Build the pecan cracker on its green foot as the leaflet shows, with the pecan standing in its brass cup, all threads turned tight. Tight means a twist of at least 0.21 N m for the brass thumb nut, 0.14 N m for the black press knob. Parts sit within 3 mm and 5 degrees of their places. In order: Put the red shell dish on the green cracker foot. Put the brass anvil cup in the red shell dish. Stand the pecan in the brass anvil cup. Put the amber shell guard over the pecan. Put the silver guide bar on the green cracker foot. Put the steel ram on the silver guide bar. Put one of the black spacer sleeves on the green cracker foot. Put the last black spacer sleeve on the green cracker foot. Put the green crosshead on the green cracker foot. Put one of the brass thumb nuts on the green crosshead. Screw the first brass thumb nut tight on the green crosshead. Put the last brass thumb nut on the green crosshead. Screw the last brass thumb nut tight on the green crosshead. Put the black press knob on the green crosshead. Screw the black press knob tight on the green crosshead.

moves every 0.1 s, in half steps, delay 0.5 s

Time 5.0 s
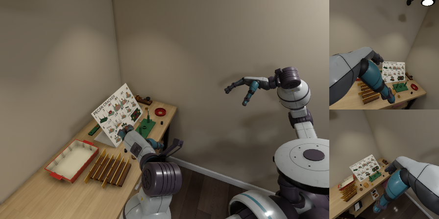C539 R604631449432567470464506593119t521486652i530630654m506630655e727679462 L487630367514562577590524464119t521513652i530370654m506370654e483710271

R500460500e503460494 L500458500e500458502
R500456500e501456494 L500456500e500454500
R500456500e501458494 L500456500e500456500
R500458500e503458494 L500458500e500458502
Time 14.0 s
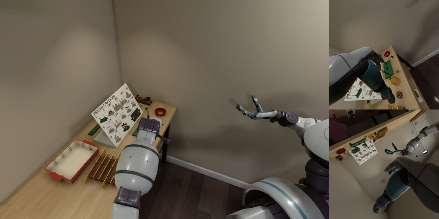C539 R640664477442468575419515444119t521486652i530630654m506630654e792694401 L492684420480596521472515405119t521514652i530370654m506370654e481656274

R507530489473502506500
R507528491477504506500
R507522493482504504500
R505518494484502503500
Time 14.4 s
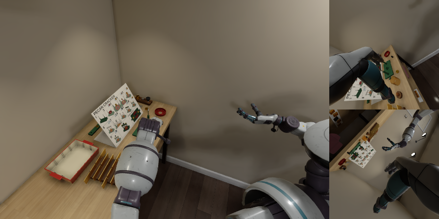C539 R643674475446487583417493445119t521486652i530630654m506630654e796692397 L492683420480596521472515405119t521514652i530370654m506370654e481656274

R503512494488502503500
R503510494492502503500
R502506498496500502500
R500504500498500500500
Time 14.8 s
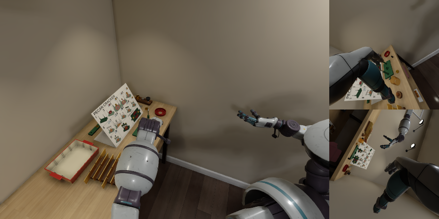C539 R645681473448500586416479449119t521486652i530630654m506630654e798692394 L492683420480596521472515405119t521514652i530370654m506370654e481656274

R500500500
hold
hold
hold
